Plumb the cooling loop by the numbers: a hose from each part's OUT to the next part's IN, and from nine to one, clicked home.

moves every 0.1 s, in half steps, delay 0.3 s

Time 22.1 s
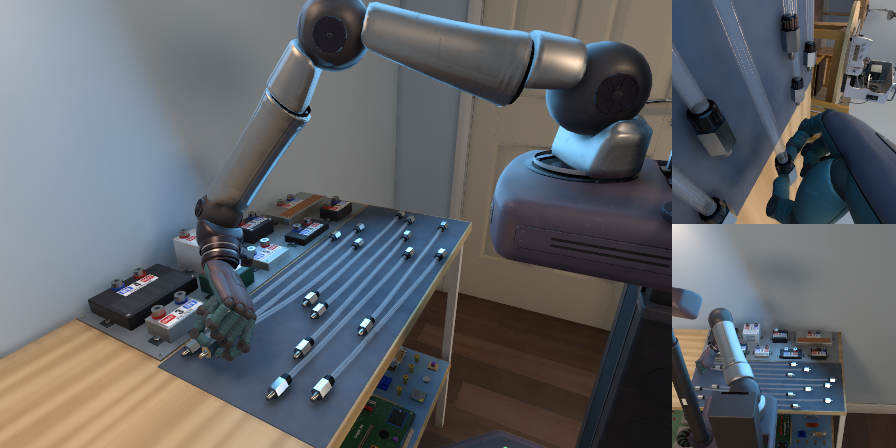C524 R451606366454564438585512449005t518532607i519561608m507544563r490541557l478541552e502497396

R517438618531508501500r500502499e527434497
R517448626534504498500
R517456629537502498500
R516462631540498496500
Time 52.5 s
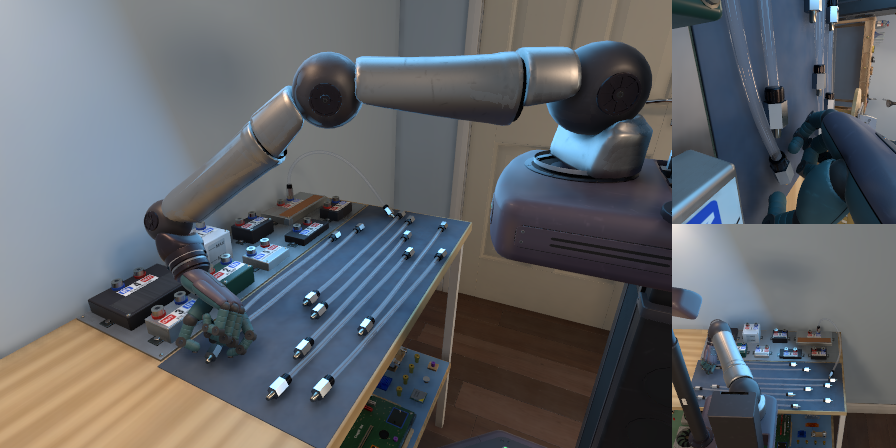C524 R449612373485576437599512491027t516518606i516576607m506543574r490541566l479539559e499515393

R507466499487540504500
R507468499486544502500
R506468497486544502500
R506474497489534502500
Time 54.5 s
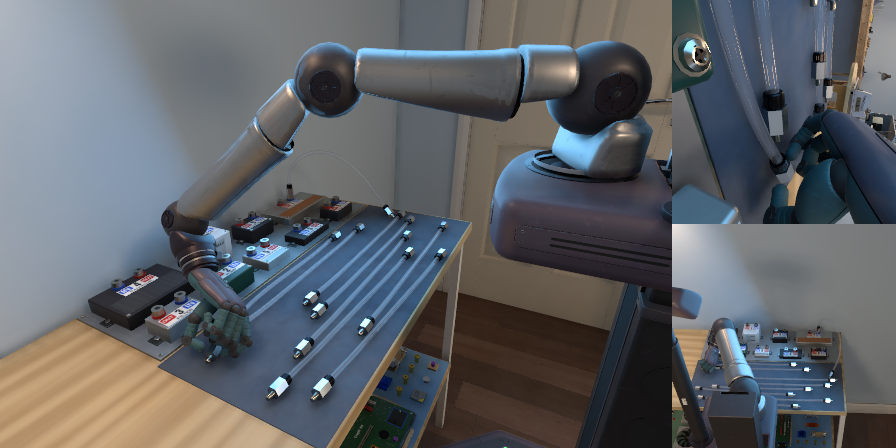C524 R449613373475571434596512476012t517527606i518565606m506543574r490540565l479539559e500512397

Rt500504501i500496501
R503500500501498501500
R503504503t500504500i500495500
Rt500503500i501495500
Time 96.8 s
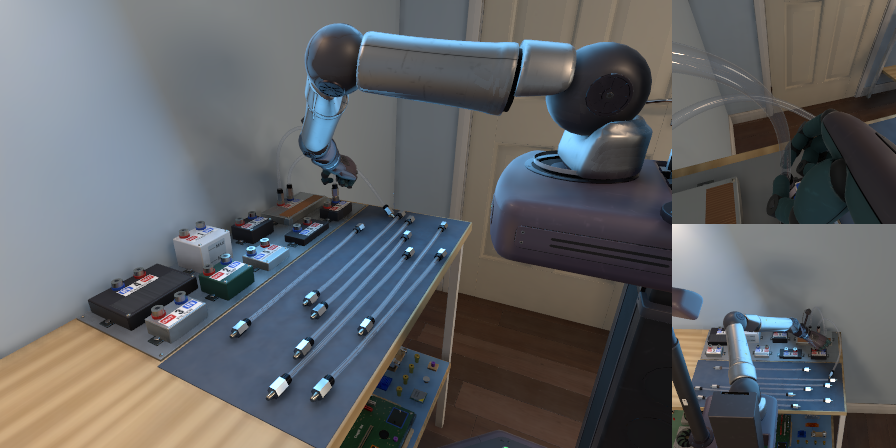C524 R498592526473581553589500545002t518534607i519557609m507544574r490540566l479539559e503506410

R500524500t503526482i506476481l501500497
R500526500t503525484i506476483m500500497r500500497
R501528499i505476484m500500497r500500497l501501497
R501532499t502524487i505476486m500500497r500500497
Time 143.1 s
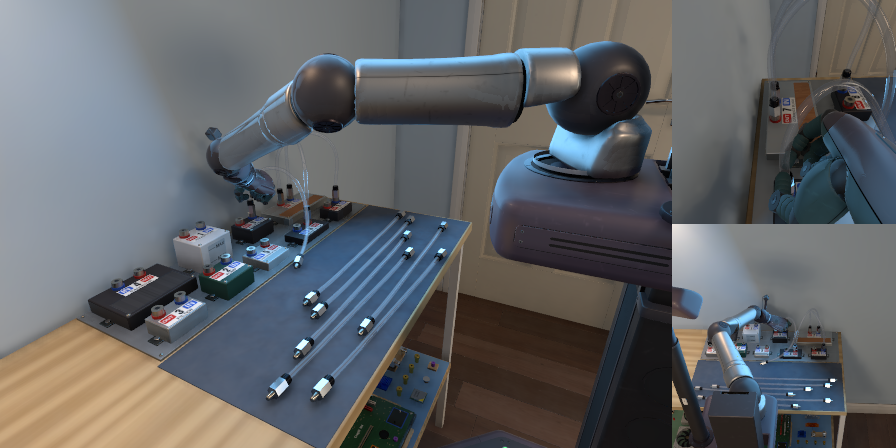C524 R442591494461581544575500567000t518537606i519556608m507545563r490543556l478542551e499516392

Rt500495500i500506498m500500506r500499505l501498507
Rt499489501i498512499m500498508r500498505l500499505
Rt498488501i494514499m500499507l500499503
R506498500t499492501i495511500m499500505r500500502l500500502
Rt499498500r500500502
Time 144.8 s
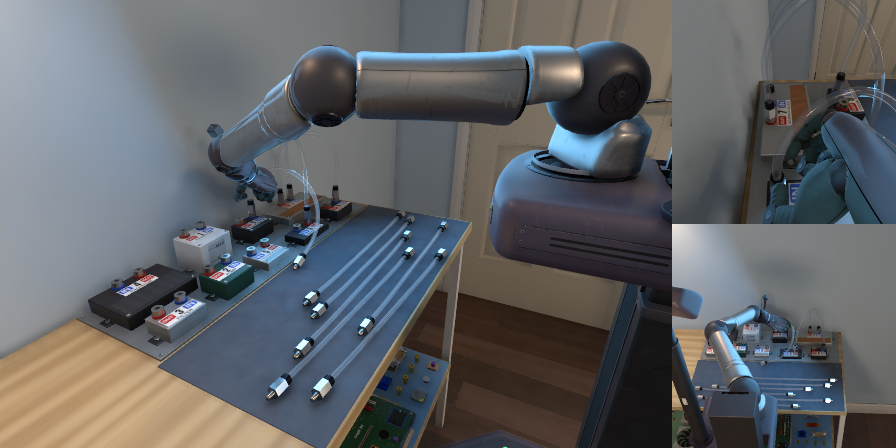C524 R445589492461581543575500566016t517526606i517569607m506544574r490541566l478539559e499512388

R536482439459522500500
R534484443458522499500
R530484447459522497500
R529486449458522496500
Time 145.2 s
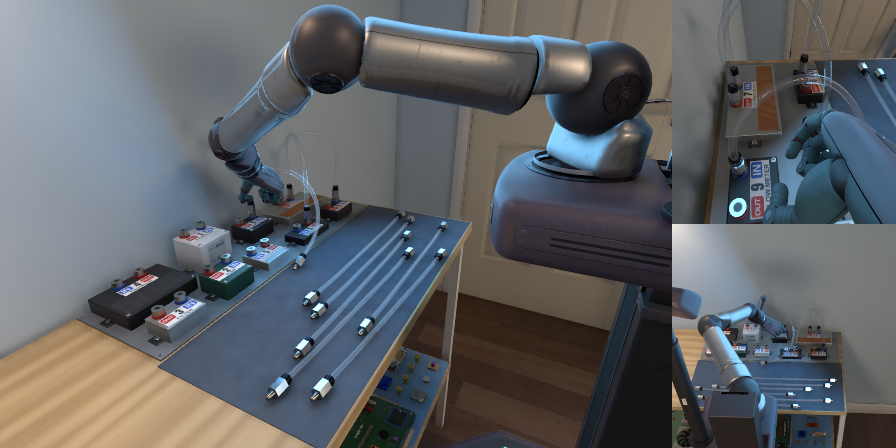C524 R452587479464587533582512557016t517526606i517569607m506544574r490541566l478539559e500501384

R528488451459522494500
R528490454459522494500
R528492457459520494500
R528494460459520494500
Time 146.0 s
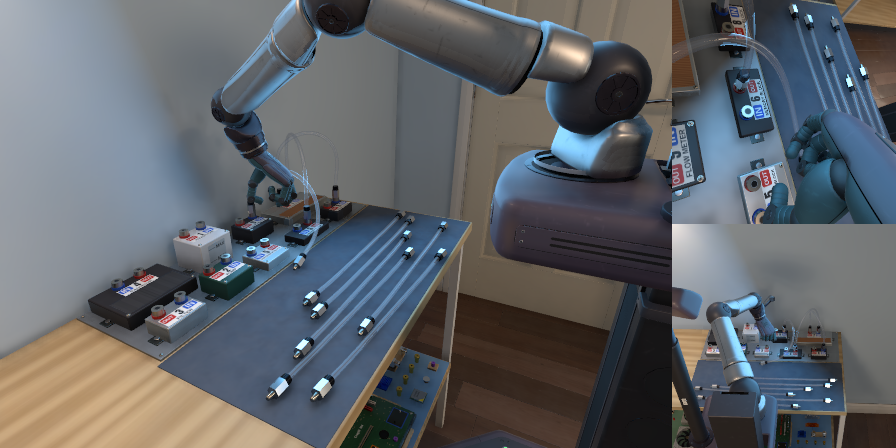C524 R461584460473596497593527524016t517526606i517569607m506544574r490541566l478539559e505486395

R536514466459522489500
R538518470459522489500
R538522473459522489500
R539526474461522490500
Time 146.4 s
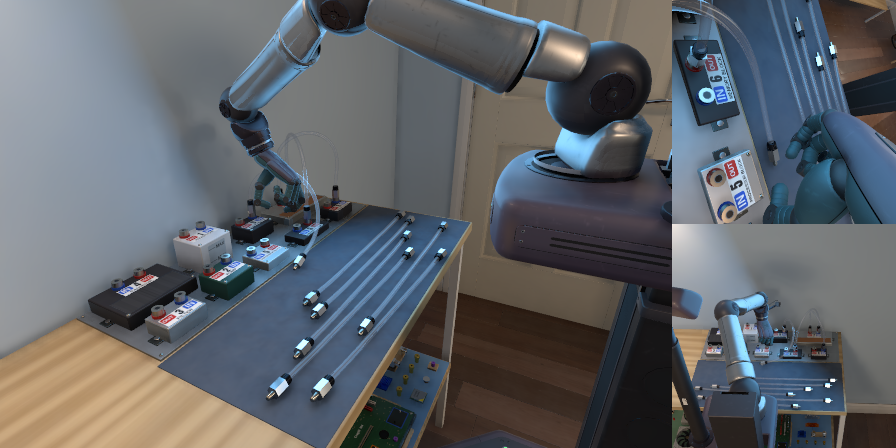C524 R467585453476594477596526505016t517526606i517569607m506544574r490541566l478539559e506486403

R539532474461522490500
R532528478468518492500
R520518487
R510506496492504497500
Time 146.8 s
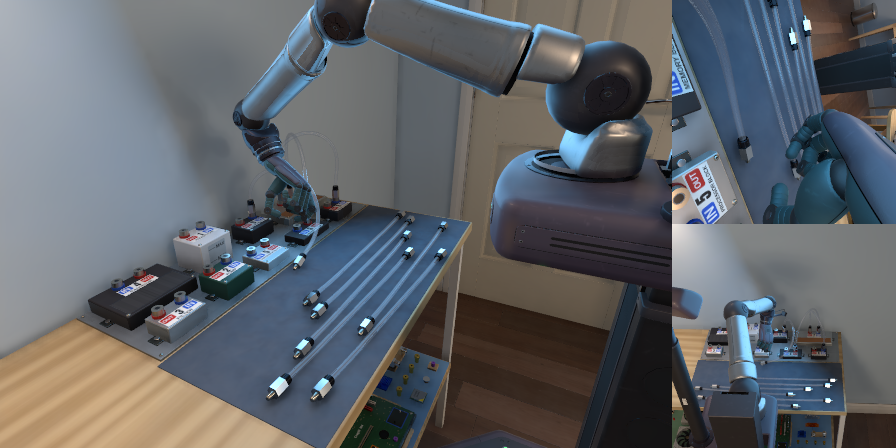C524 R473588447478588459597518487016t517526606i517569607m506544574r490541566l478539559e507490412

R504500499
hold
hold
R503538497507508504500
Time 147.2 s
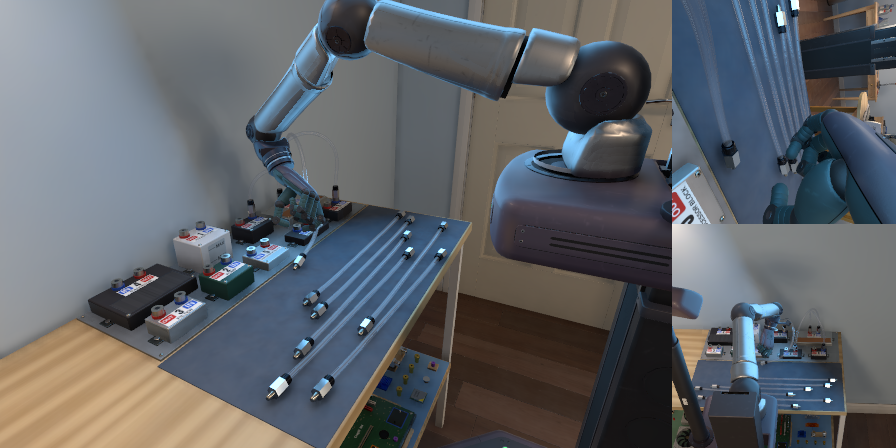C524 R477592444477583449597512477016t517526606i517569607m506544574r490541566l478539559e508494418

R503574494514518506500
R504596493515520508500
R504588496513516505500
R504570499
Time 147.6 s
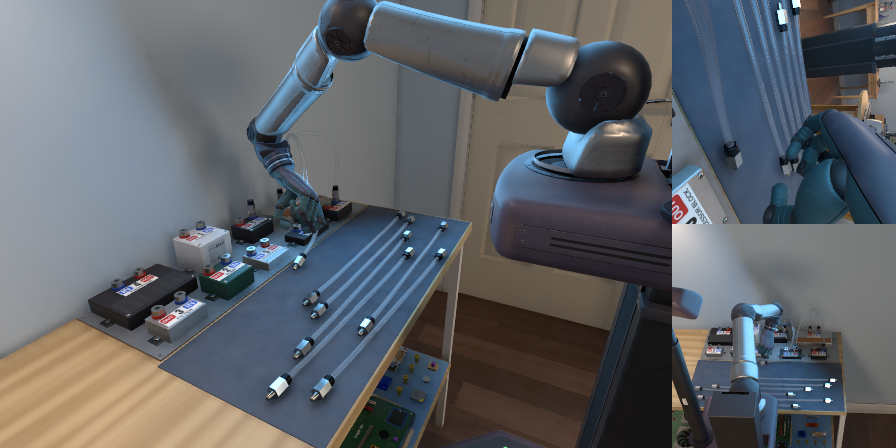C524 R477595444476583450596513475016t517526606i517569607m506544574r490541566l478539559e508495418

R503552500
R503530500501500501500
R503514500
hold
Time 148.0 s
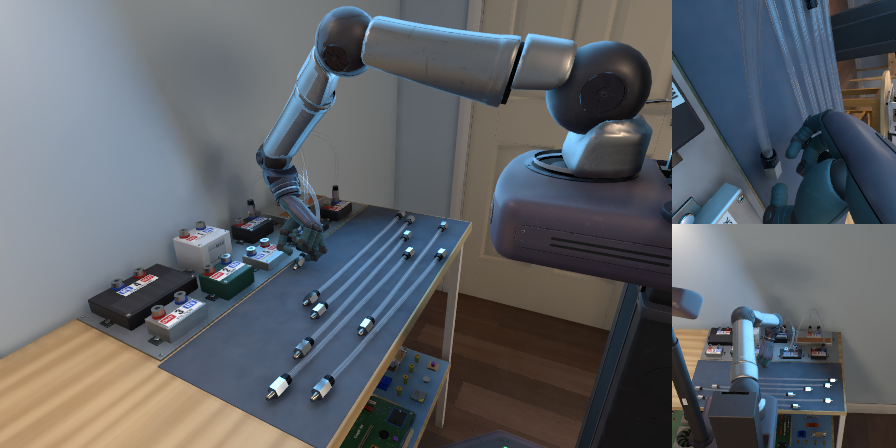C524 R477610443470586458593517468016t517526606i517569607m506544574r490541566l478539559e506500418

hold
R501508499500498506500t503505500i501495500
R501512499501498510500t502504500
R503512497501498510500t502504500
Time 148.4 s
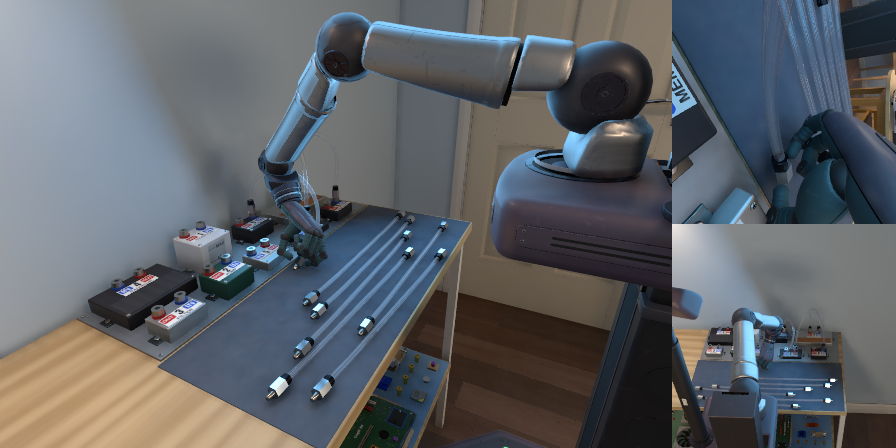C524 R477612444469586459593519468016t515525606i517569607m506544574r490541566l478539559e506502419

Rt503504500i500495500
Ri500496501
R499504499t501502500
Rt500497500i501496501
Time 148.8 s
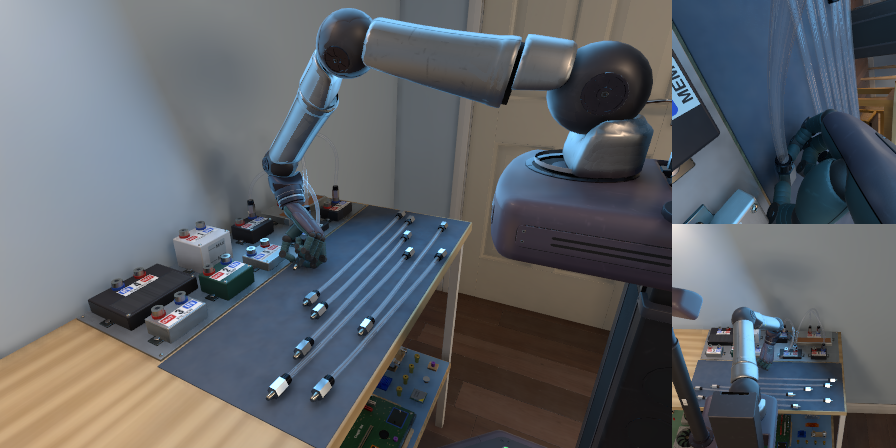C524 R477613443465584459592524469010t516529606i518564607m506544574r490541566l478539559e506501419

Ri501495500
hold
R496502498i500495500
R494494500t500503499i500496499
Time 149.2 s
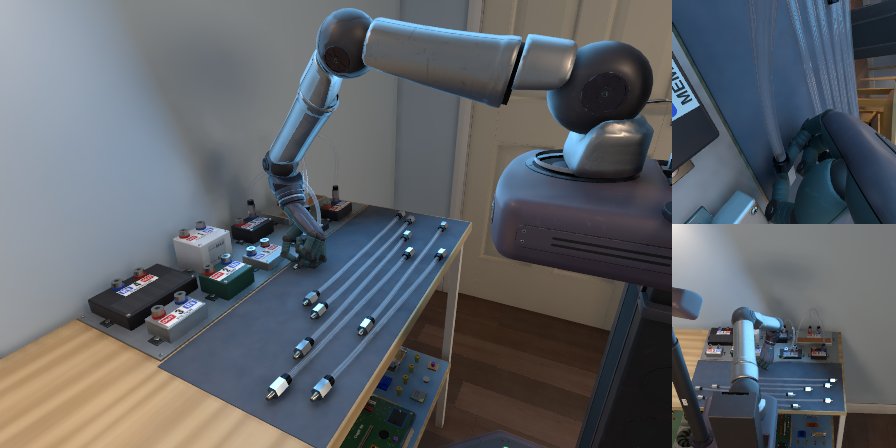C524 R477613443465584459592523469009t517529606i518562608m506544574r490541566l478539559e506501419

R494482500t502514494i503488493m500500498r500500498l501500498
R496466498t503523488i505480486m501500497r500500497
R501452499t503524486i505477483l501501497
R504460499t501522488i503478486m500500497r500500497
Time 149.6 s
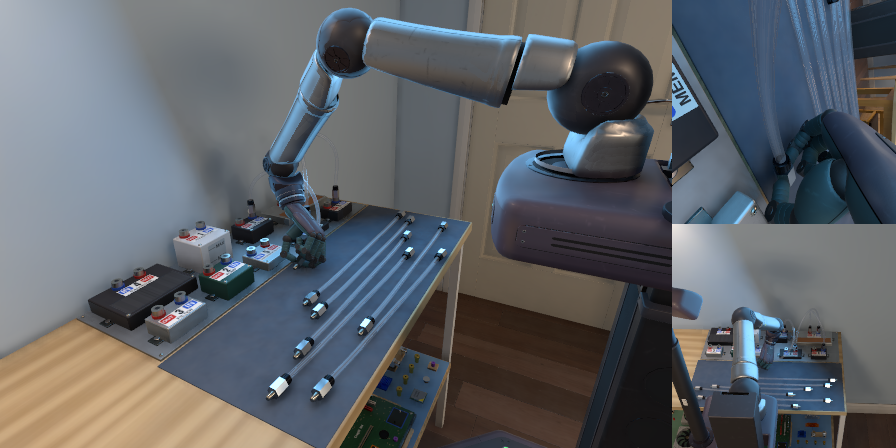C524 R477613443465584459592523469007t517530606i518560608m506544574r490541566l478539559e506501419

Rt501518490i504482490m500500497r500500497l501500498
Rt500514492i503486492m500500497r500500497l500500498
Rt500512493i503487493m500500497r500500497l500500498
Rm500500497l500500498
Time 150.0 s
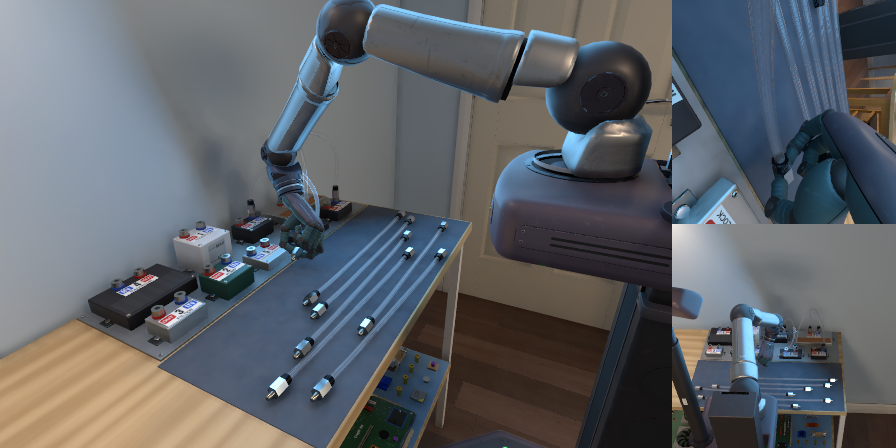C524 R477607443465584459592524469005t519531607i518560608m506544570r490541562l479540556e507496417

R503492500503500500500m500500497r500501497l500501498
R508462506514496500500
R515426510525490501500m500501498l500501498
R525400518537484501500i498487492m500501498r499501498e510406420
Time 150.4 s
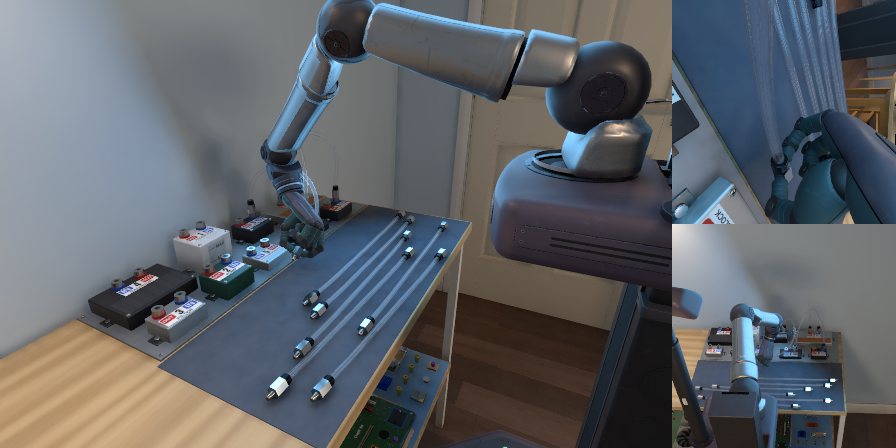C524 R477606443465584459592524469005t519531607i522559609m506544566r490541559l479540553e507495417

R533394524542482501500t501513492i499486491
R537400531545482499500t501512493i500487492
R540406534545482499500r500501499
R541412538545482499500t500515491i503485491
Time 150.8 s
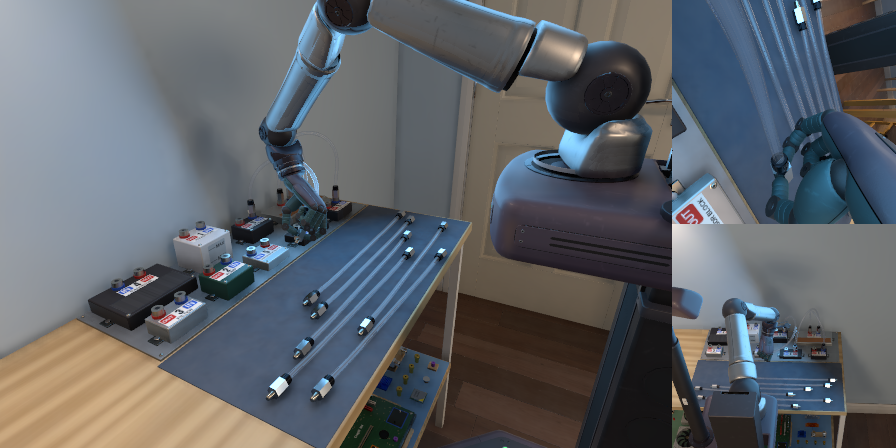C524 R479595446466589470594528479006t518532607i519560609m506545563r490542557l478541551e508485410

R541416541545480499500t501517489i502482488
R541422544545480499500t501520488i501480487
R541428547545478499500t502522486i503478484
R541434549545478499500t502524483i505476482
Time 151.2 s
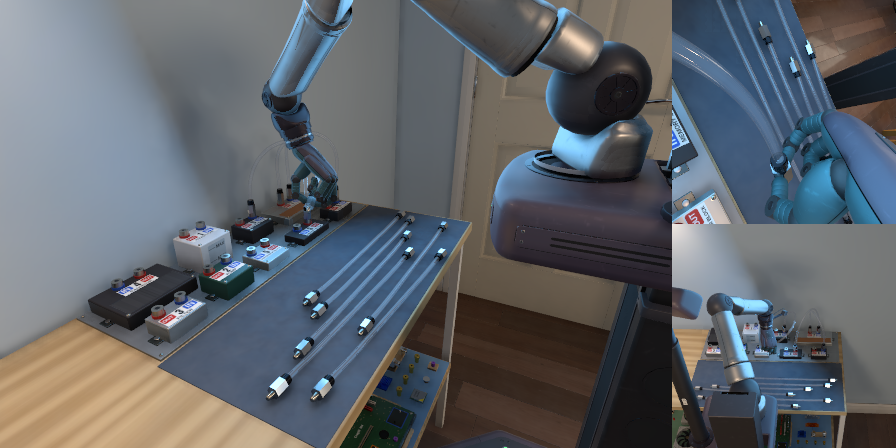C524 R486579452468594491595531497005t519532607i521560608m506545563r490543556l478541551e512471395

R541438555544478500500t502526482i505475481
R540446561544478500500
R540456569544478500500t501524483i505477483
R534472578544478500500i505476482
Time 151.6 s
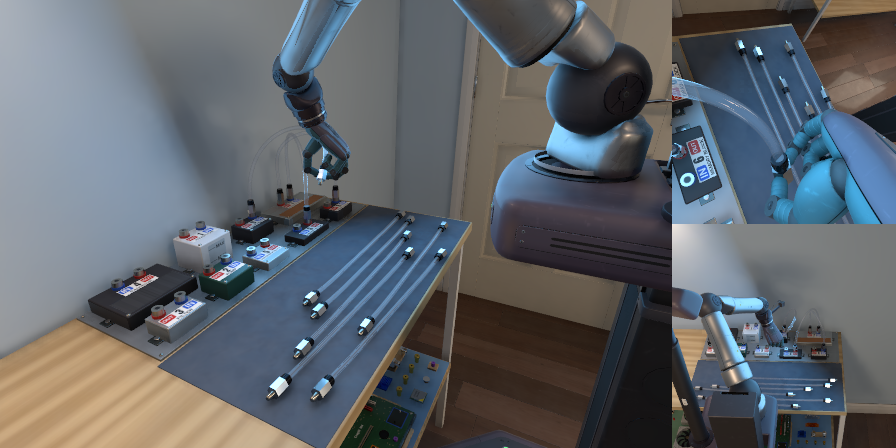C524 R492567461469594512594529518006t519532607i518560608m506545563r490543556l478541551e518463384

R530488584544478500500t502525481i506475481
R523512586544476500500
R518532587544476500500
R511554585545474501500
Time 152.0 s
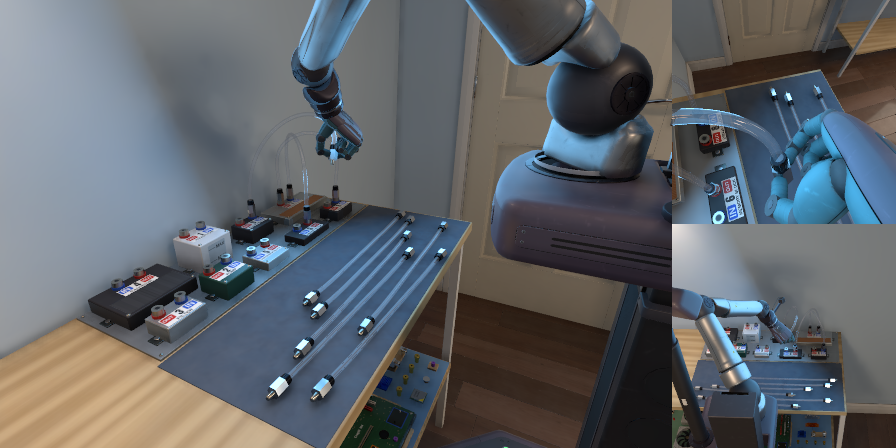C524 R498560474466589531590522537005t519532608i519560608m506545563r490543556l478541551e520461376

R507568584544474503500
R502584581541476503500
R497594579537478504500
R491606575525486504500
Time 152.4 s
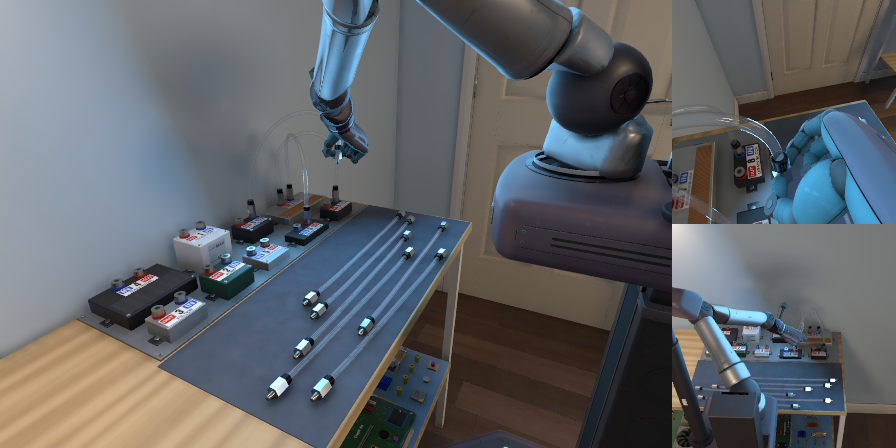C524 R500565489460578547583510554005t520532608i518560608m506545563r490543556l478541551e512472375

R489610568
R487600553504498502500
R489582538
R494550520
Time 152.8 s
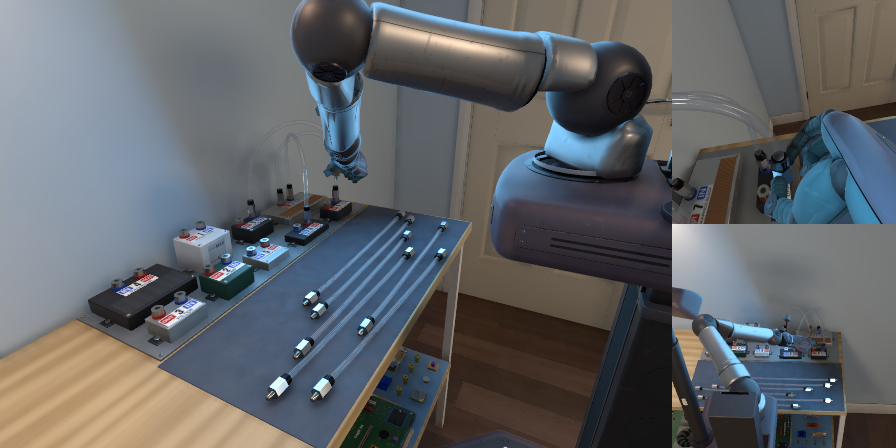C524 R498580503452568556576500565005t520532608i518560608m506545563r490543556l478541551e501498378

hold
R501506501t499522484i505478484m500501499l500501499
Rt498518488i504481488m500501498r500501499
Rt498513491i503485491l500501499
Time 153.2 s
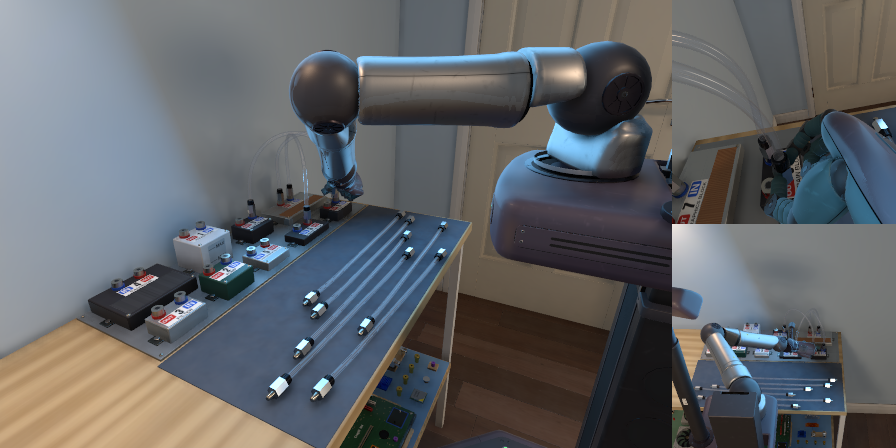C524 R496593509452567557576500565005t520532608i518560608m506545563r490543556l478541551e499515385

Rt499511492i503486492
Rt500511492m500500501
hold
hold
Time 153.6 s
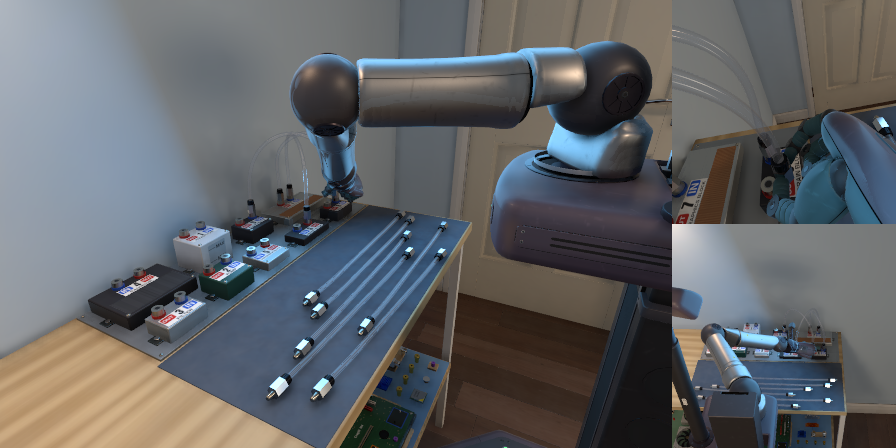C524 R496594509452567557576500565006t517532607i520560609m506546561r490543555l478543550e499516385

hold
hold
Rt505510494r500500501l500499501
hold
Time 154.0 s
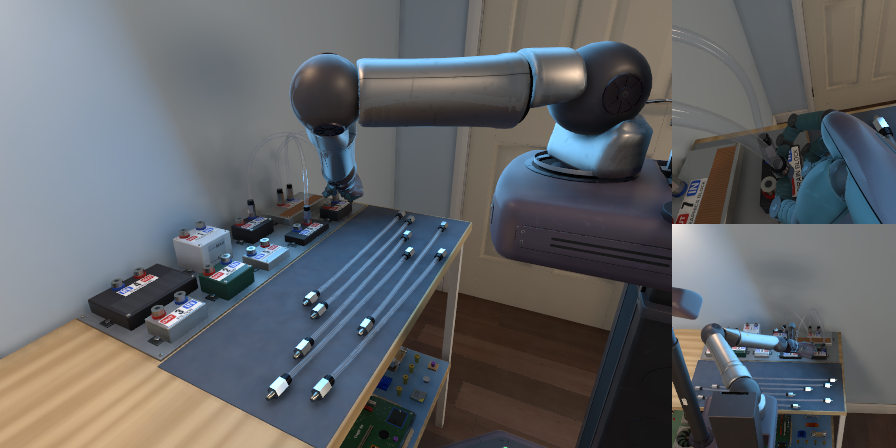C524 R496594509452567557576500565004t515533606i526559609m506546562r490543555l478543550e499516385

hold
hold
R493502512497500500500
R485506522493500501500
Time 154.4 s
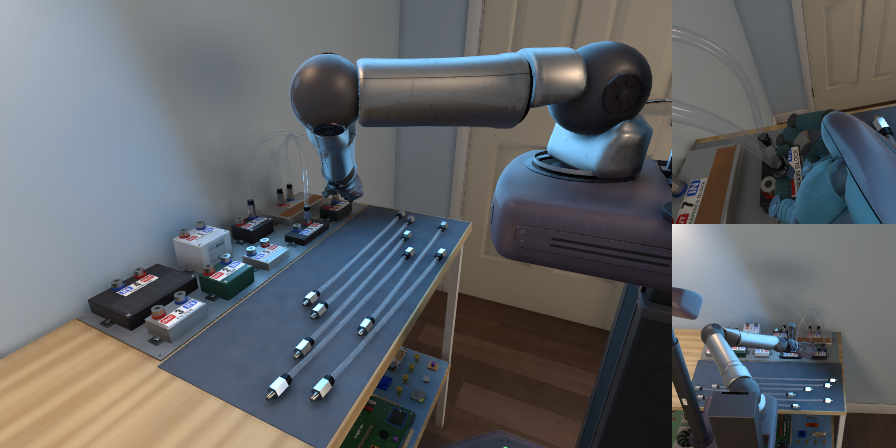C524 R496594509452567557576500565004t516533607i526559609m506546562r490543556l478542551e499516385

R479508530490500501500t505511493i495486491l501500500
R482510531490500501500
R485510522
R491510514i500486492
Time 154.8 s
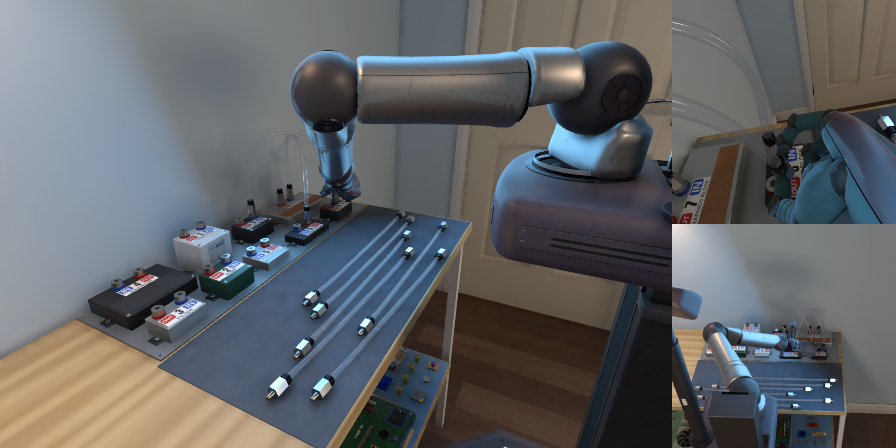C524 R494594511452568555576501565004t516533607i526559609m506546562r490543556l478542551e499515387

R497508506
hold
Ri494486491
hold
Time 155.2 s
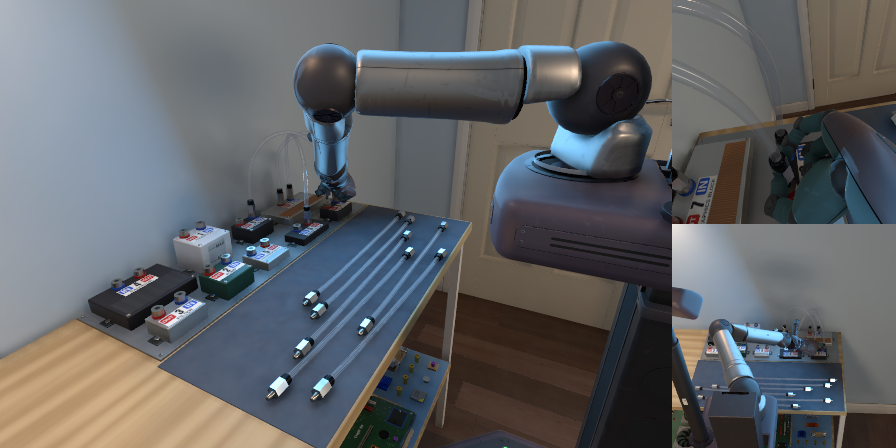C524 R492596515452570553576504565005t520532607i525559609m506546562r490543556l478542551e499513394

hold
hold
hold
Rt503512493
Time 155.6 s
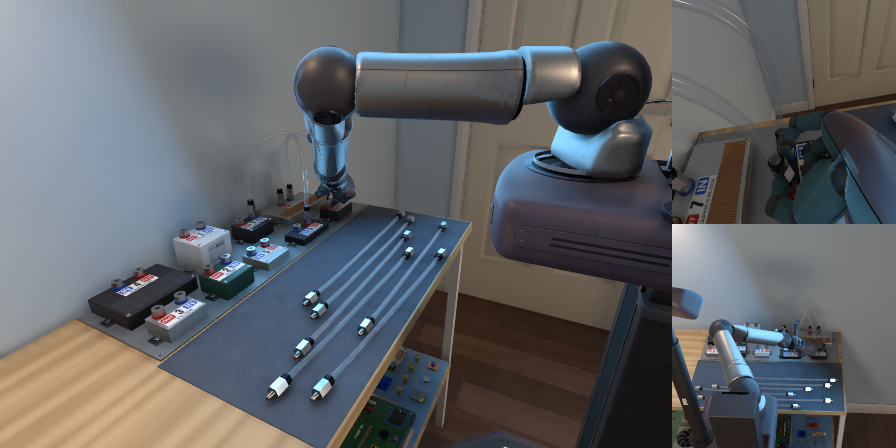C524 R492597515452570553576504565005t519532607i524559609m506546562r490543556l478542551e499514394

hold
hold
hold
hold
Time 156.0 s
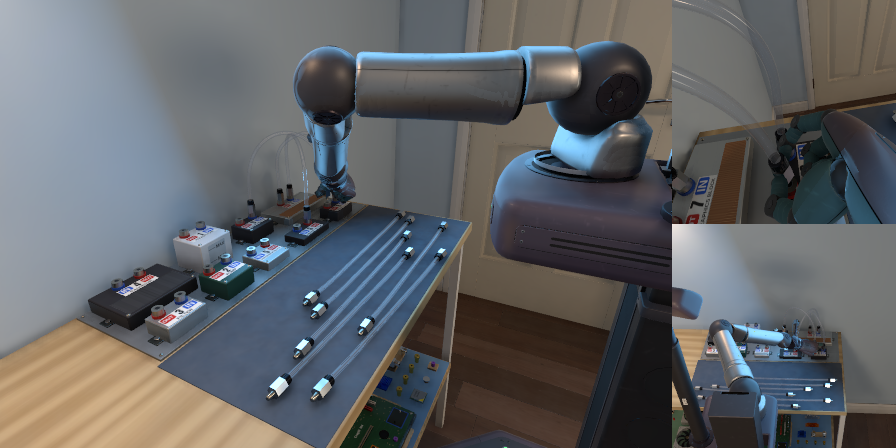C524 R492597515452570553576504565005t520532607i524559609m506546562r490543556l478542551e499514394

R501502499
R501508499
R500514500
R500516500
R501512499
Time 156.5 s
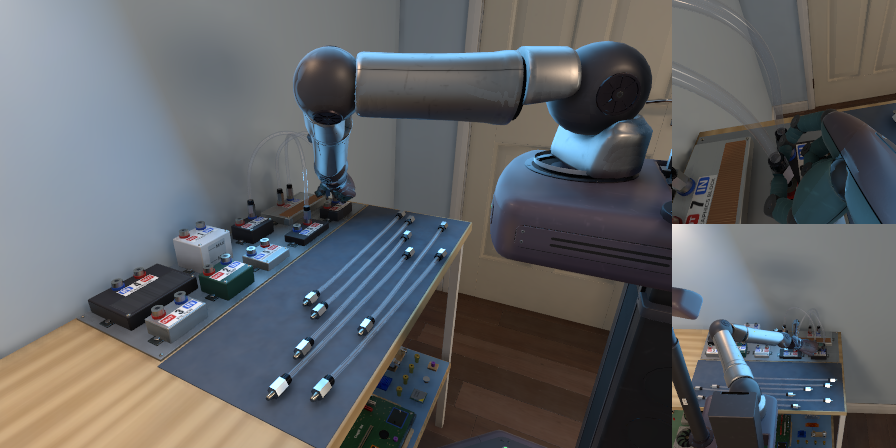C524 R492597515452570553576504565006t520532607i524559609m506546562r490543556l478542551e499514394

hold
hold
Rt504514491i498483488
Rt504517490i499481487
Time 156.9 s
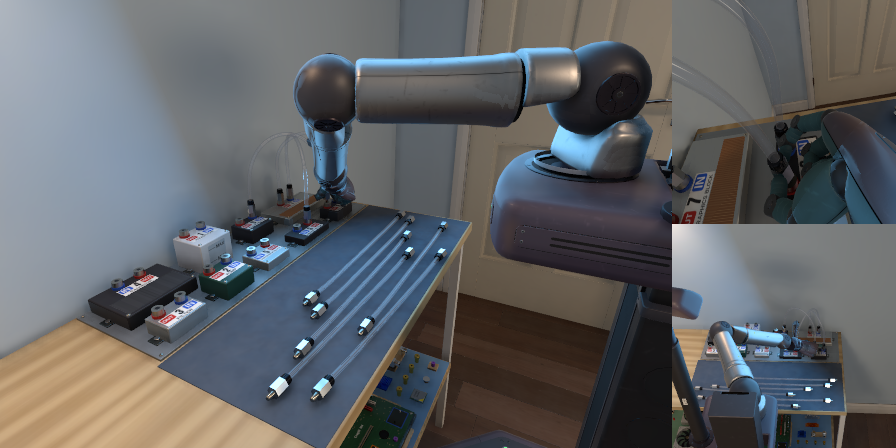C524 R491599515452570553576504565006t520532607i524560609m506546562r490543556l478542551e499516394

Rt504520488i500479485
Rt502522486
R496500498t501524484i506477484
Rt501525483i506476483
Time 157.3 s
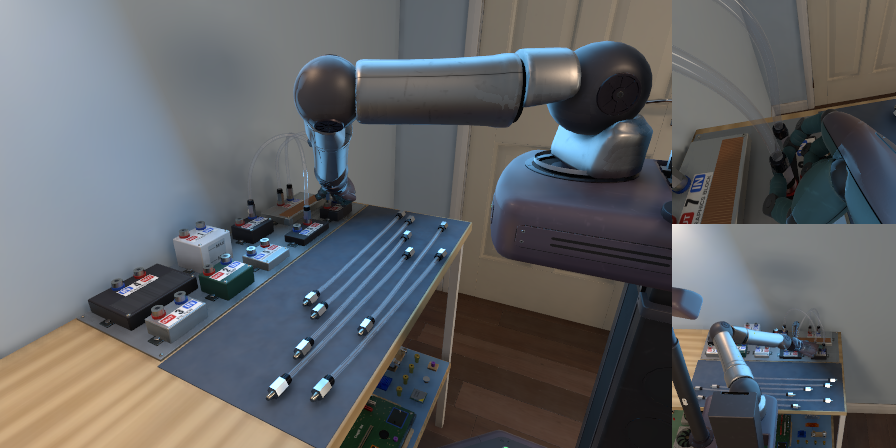C524 R492600515452570553576504565006t522532607i519560608m506546562r490543556l478542551e499516394

R496506498
R497512500
R497516500
R497520500
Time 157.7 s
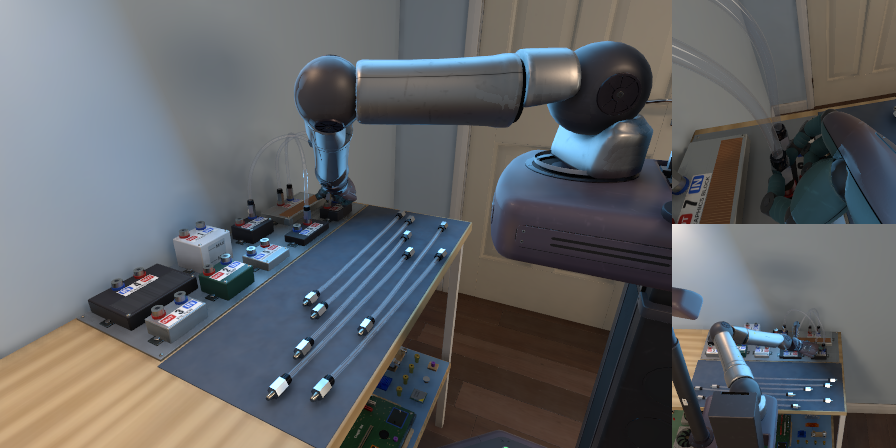C524 R492600515452570553576503565006t523532607i518560608m506546562r490543556l478542551e499517394

R499518499
hold
hold
Rt497524484i506475482
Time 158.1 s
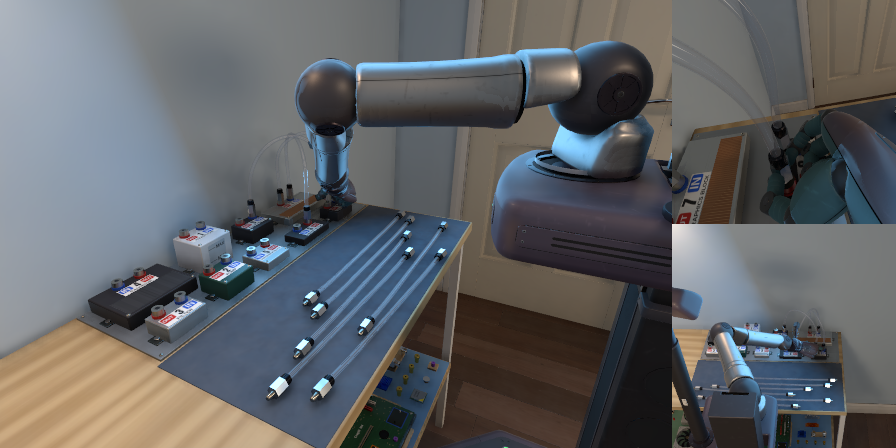C524 R492601515452570553576504565005t524532606i518560608m506546562r490543556l478542551e499518394

hold
hold
R499514496
R497518494
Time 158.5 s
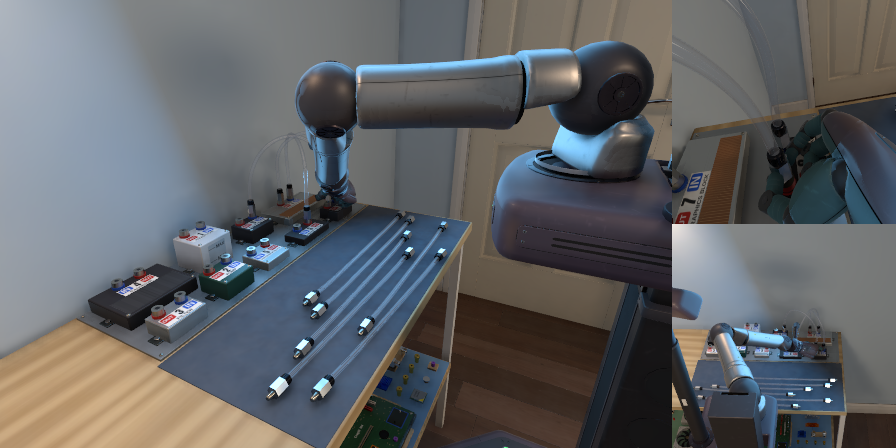C524 R492601515452570553576504565005t525533606i518560608m506546562r490543556l478542551e499519394

hold
hold
hold
R500508494t498513493i503486492
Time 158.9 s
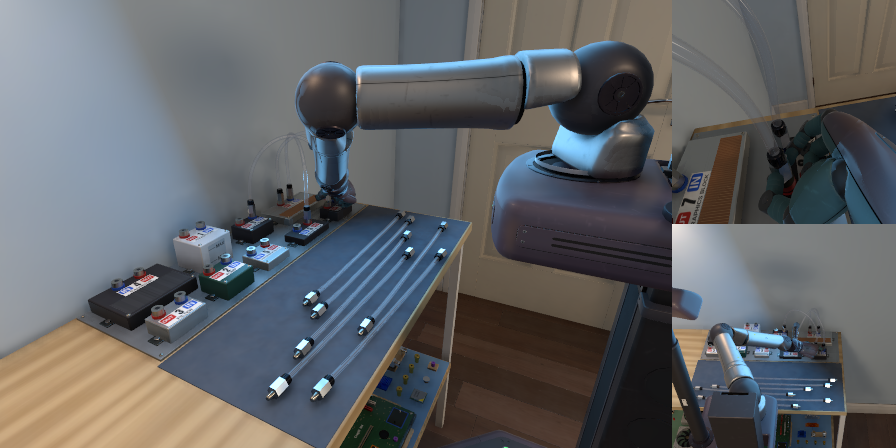C524 R492601515452569553576503565005t525533606i518560608m506546562r490543556l478542551e499519394

R500502494497500500500t500500501i500499500
R500500494t500498500i499502500
R500496497499500499500t500495500i498504500
R500486500496496496500t498493500i499507499m500499503r500499502l500499501
R499472501493492490500t495496500i499506499m500498507r500498505l501497503
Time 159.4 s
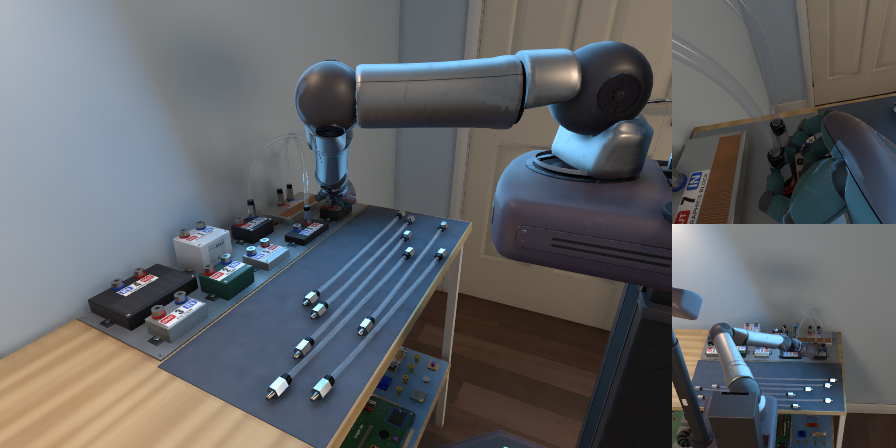C524 R492601514452570553576504565006t525532606i519561609m506546562r490543556l478542551e499518394

R498464504489490485500t494498500m500498507r500499504l500499504
R500462503488488484500i500500499m500499507r500497504l500499503
R498462504488488484500t497500500i500499500m500500505r500498504l500501504
R500464503488488484500m500500504l501499504
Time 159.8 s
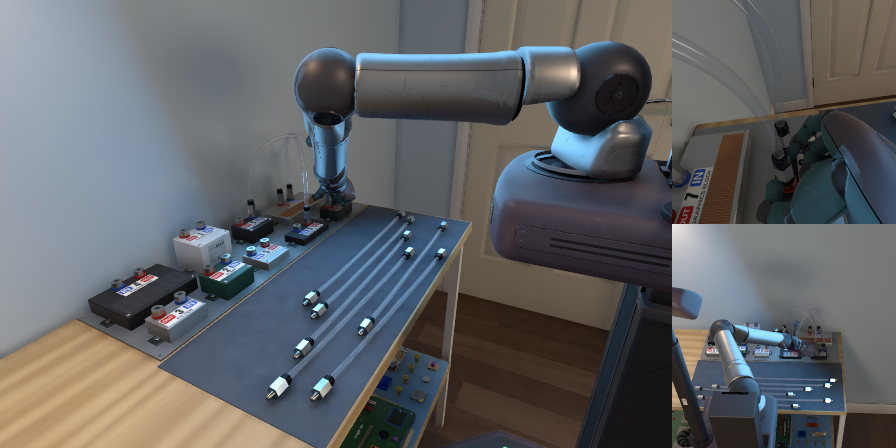C524 R491599514453573550574503567015t522526606i517568608m506544567r490542559l479540553e499514395

R498474504i500499500l501499504
Rr500500502
hold
Rt499500500
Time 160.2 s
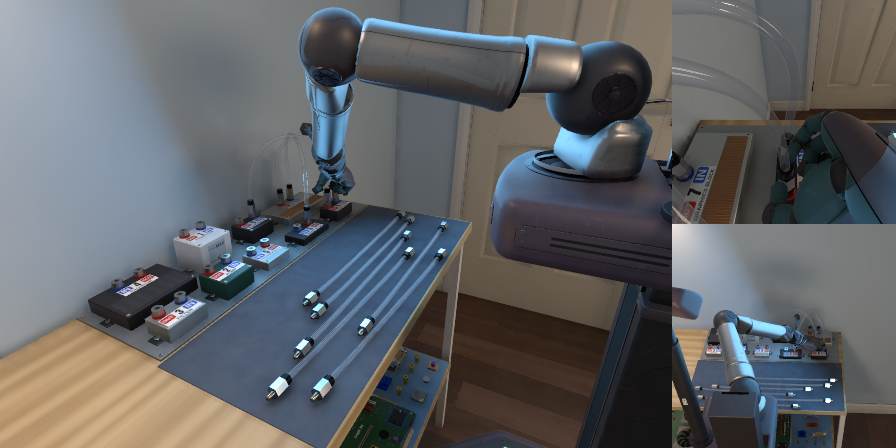C524 R491593514457581541570501572014t518526606i517568608m506543573r490540564l479539558e501502400

Rr500501501
Rt500505500i501495500
R508498503
R514498506503500500500i500495500
R514496506t500502500i500495500
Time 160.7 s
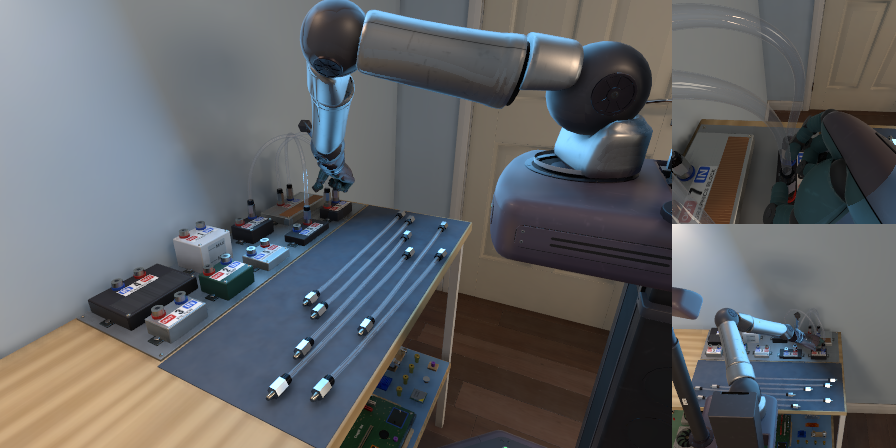C524 R491592515458582540569501572014t517527606i517567608m506543574r490540566l479539559e502499402

Ri501495500
Rt500502500i501495500
Rt500503500i501495500
R499502499t500504500i500495500
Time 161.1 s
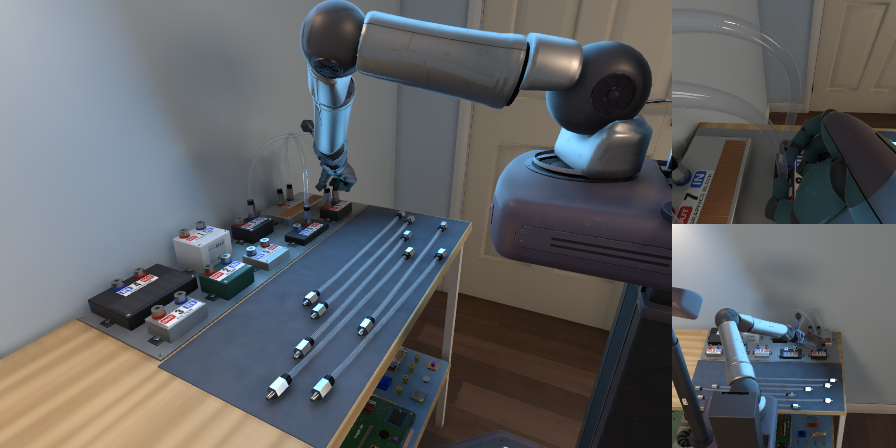C524 R492592515458581541569500572005t518532606i518560608m506543574r490540566l479539559e502499402

R496504496t500504500i500495500
R495510494t500500499i500499499
R496516496t501510494i502490493m500500499r500500499l500500499
R497522497t502521487i504481486m500500497r500500497l500500497
